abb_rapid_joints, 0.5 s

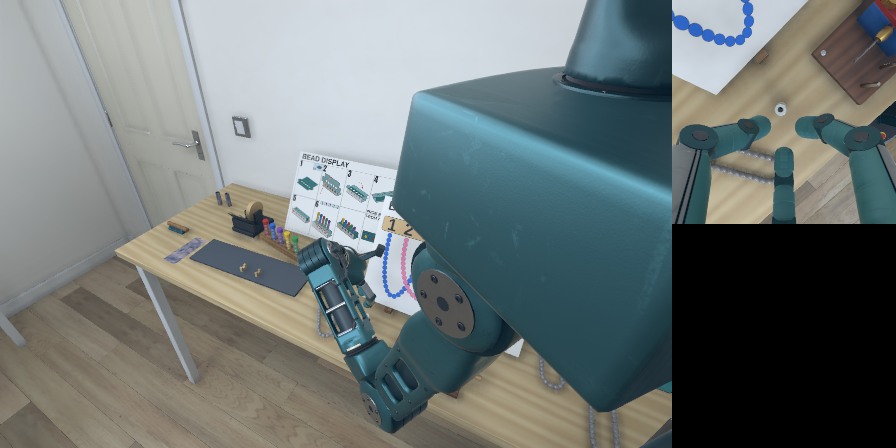R joints -12 10 116 -44 -94 -156, 455 -43 117, -2 -32 -95, -83 54 -17, 26, tips 0 -22 152, 18 10 152, -18 10 152. Torso joints 740. Base. Camera -87 198 738, 79 -27 -56, -34 -94 -3
MoveAbsJ [-12.2,10.4,116.5,-43.5,-93.6,-156.0], vmax, fine, tool0;
g_MoveTo 25.6;
Set_thumb [0.0,-22.4,152.2];
Set_index [17.7,10.2,152.1];
Set_middle [-17.7,10.2,152.0];
Set_torso [740.1];
Set_base [0.0,0.0,0.0];

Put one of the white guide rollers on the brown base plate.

MoveAbsJ [-13.3,10.2,112.0,-43.5,-90.2,-154.3], vmax, fine, tool0;
g_MoveTo 29.6;
Set_thumb [0.0,-23.1,152.7];
Set_index [19.9,11.8,153.0];
Set_middle [-19.9,11.9,152.9];
